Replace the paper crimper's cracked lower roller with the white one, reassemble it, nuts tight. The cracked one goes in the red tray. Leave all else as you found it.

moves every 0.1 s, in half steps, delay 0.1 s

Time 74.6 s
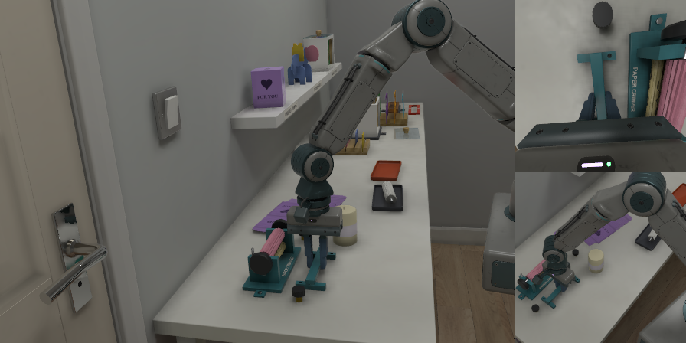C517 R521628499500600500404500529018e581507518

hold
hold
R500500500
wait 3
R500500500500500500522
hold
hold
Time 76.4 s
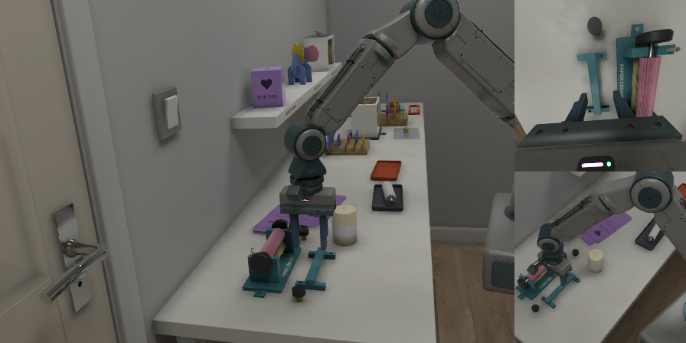C517 R517615501500600500404500529048e585503519

R421482524
R430510521
R451530516
R474540507
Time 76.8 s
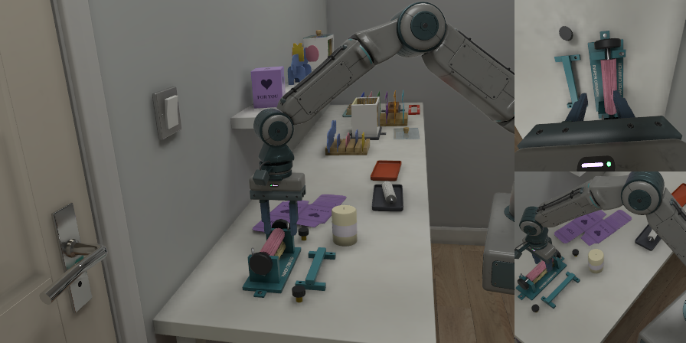C517 R501610506500600500404500529048e578511521

R490538503
R497530501
R500516500
R502508501
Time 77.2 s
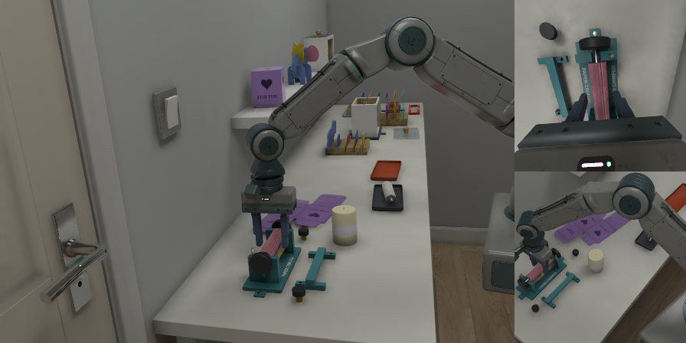C517 R498618507500600500404500529048e574516521

hold
hold
R500498500500500500460
R500498500500500500460
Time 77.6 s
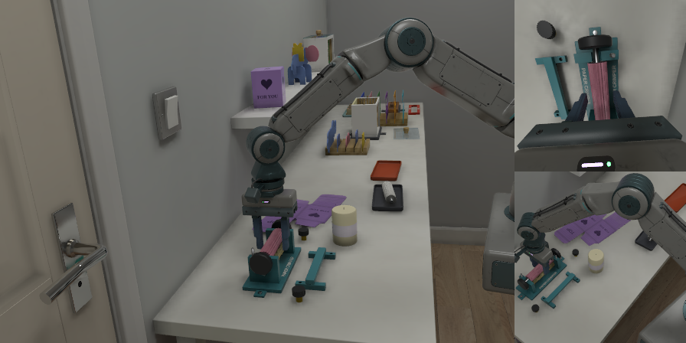C517 R498619507500600500404500529048e573516521

R500498500500500500460
R500500500500500500490
R500500500500500500490
R500500500500500500490
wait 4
R500492500
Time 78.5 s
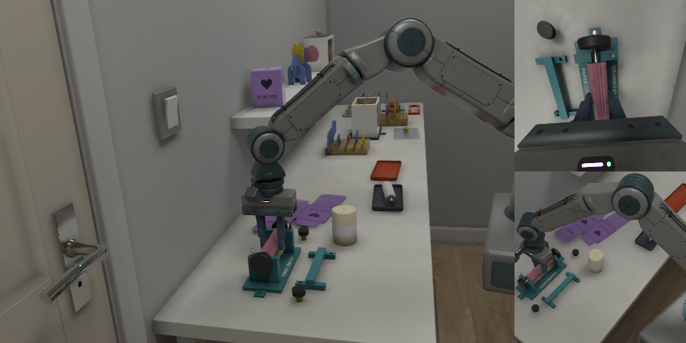C517 R498619507500600500404500529029e573516521

R500482500
R500464500
R503448499
R510438497
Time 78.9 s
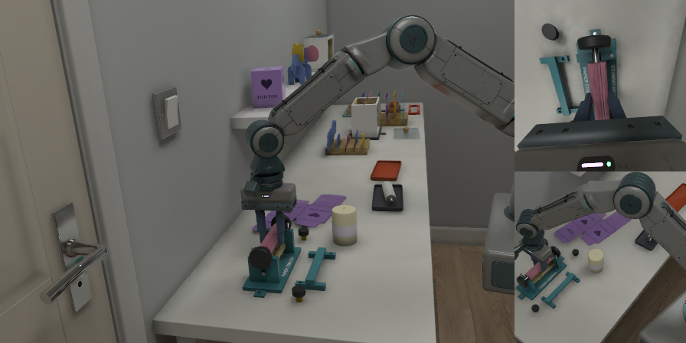C517 R498614507500600500404500529029e574515521

R522440491
R545454483
R565472473
R585496467
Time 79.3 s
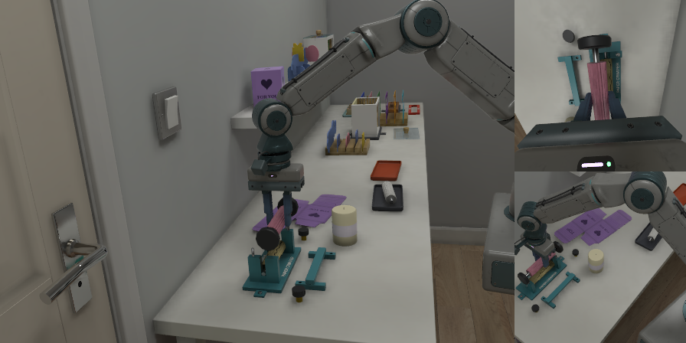C517 R504604504500600500404500529029e581508520

R595518463
R598538462500500500500
R592550464
R585560467
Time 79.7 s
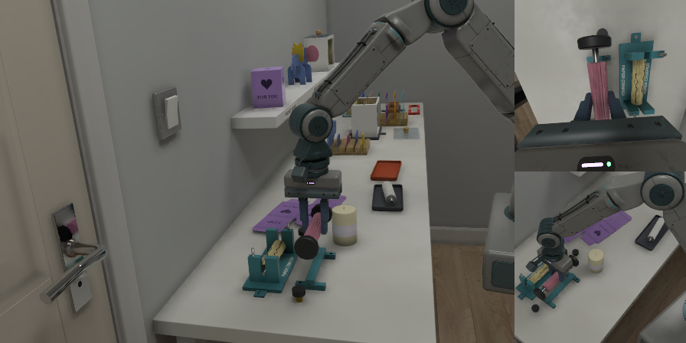C517 R523609496499600500404499529029e591498517

R575564470
R556562476
R538554484
R520542492
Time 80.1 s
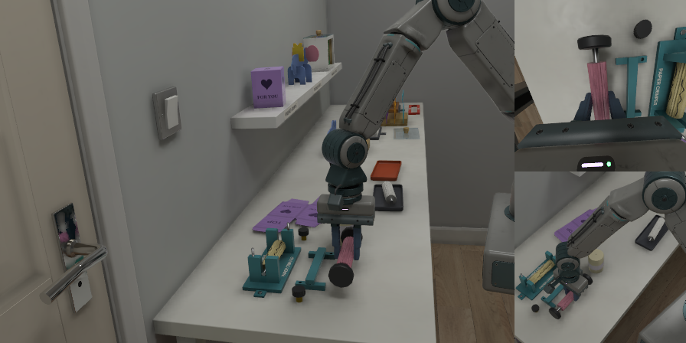C517 R537622491500600500404500529029e593497514

R510530497
R502518501
R500510500
hold
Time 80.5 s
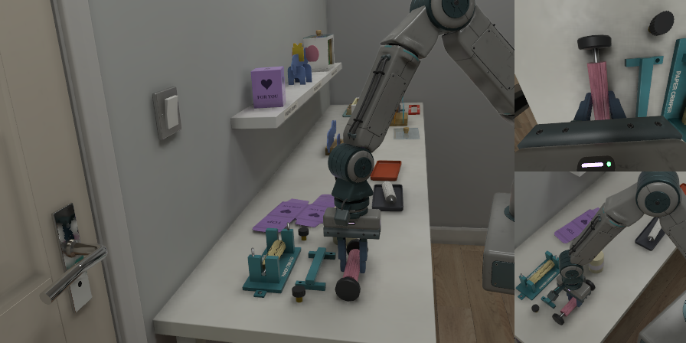C517 R539627490500600500404500529029e589499512

hold
hold
R500498500
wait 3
R500500500500500500519
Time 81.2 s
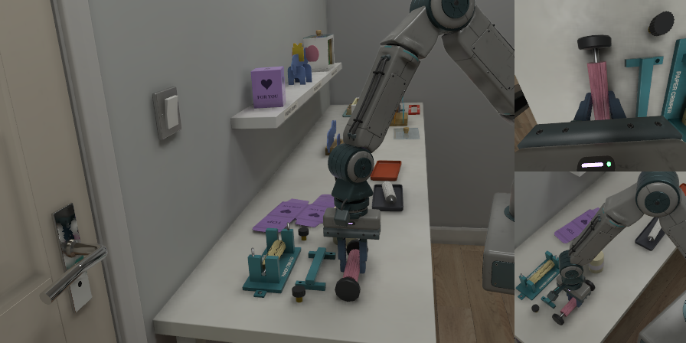C517 R539627490500600500404500529029e589499512

hold
hold
hold
R500496500
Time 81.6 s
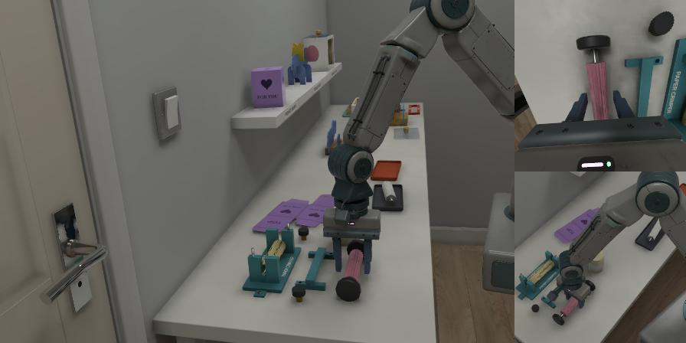C517 R539627490500600500404500529048e589499512

R499490502
R499478502
R494462504
R482450508500500500496
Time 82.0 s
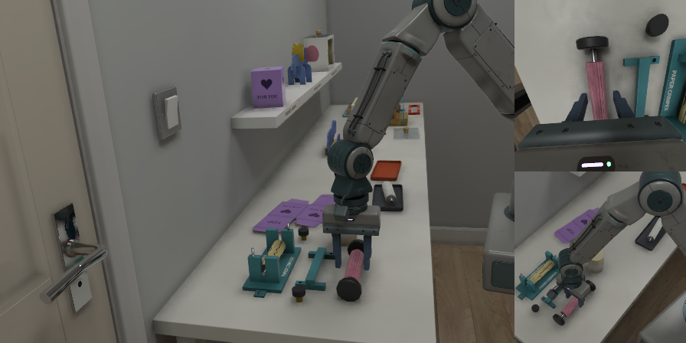C517 R539624490500600500404500529048e591498513

R464450516
R442462523
R420480532
R408494536
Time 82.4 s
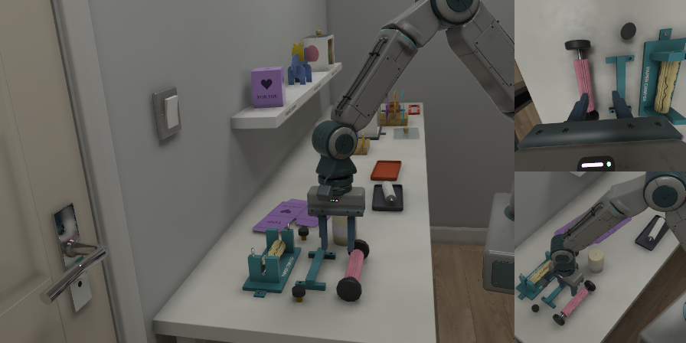C517 R530615494500600500404500529044e593497515

R402502540
R402504540
R407508538
R419514534
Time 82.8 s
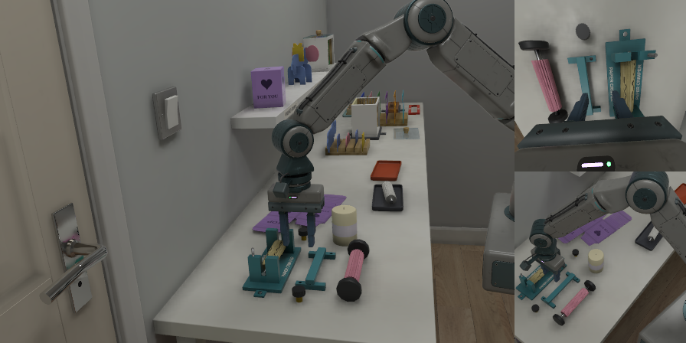C517 R510616502500600500404500529044e582506519

R440526525
R460534515
R480540508
R493536502
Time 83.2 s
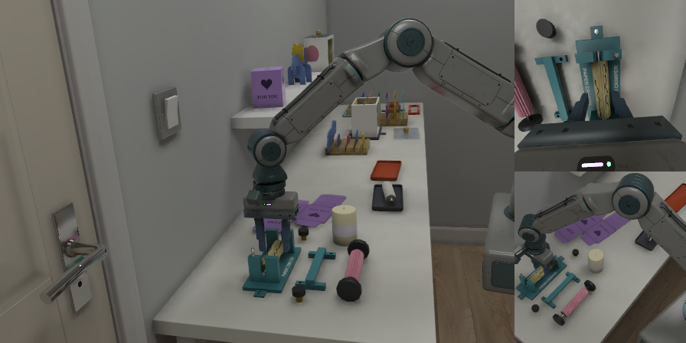C517 R498621507500600500404500529044e573517522

R500526500
R502514501
hold
R500500500
